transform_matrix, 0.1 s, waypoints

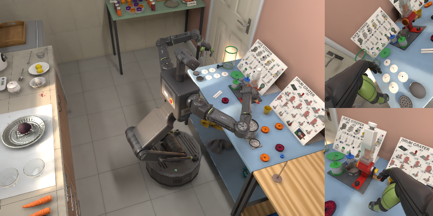R 493 -220 156, 9 36 -93, 100 -7 6, 71, tips 15 4 125, 24 90 126, 6 90 126, -10 40 66, -21 39 60. L 451 310 207, 0 1 -100, -92 39 0, 71, tips 15 -4 125, 23 -90 125, 6 -90 125, -10 -40 66, -21 -39 60. Base. Camera -753 -1244 1569, 32 62 -72, 89 -45 0
right matrix: 0.046 0.995 0.087 0.493 0.930 -0.075 0.360 -0.220 0.365 0.065 -0.929 0.156; gripper: 0.071; thumb: 0.015 0.004 0.125; index: 0.024 0.090 0.126; middle: 0.006 0.090 0.126; ring: -0.010 0.040 0.066; little: -0.021 0.039 0.060
left matrix: -0.393 -0.919 0.005 0.451 -0.919 0.393 0.008 0.310 -0.010 -0.001 -1.000 0.207; gripper: 0.071; thumb: 0.015 -0.004 0.125; index: 0.023 -0.090 0.125; middle: 0.006 -0.090 0.125; ring: -0.010 -0.040 0.066; little: -0.021 -0.039 0.060
base: 0.000 0.000 0.000

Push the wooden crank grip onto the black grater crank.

right matrix: 0.074 0.989 0.125 0.537 0.895 -0.121 0.428 -0.249 0.439 0.080 -0.895 0.136; gripper: 0.072; index: 0.024 0.090 0.125; middle: 0.006 0.091 0.126; little: -0.021 0.039 0.059
left matrix: -0.391 -0.920 0.001 0.451 -0.920 0.391 0.002 0.310 -0.002 0.000 -1.000 0.207; thumb: 0.015 -0.003 0.125; index: 0.024 -0.090 0.125; ring: -0.010 -0.041 0.066
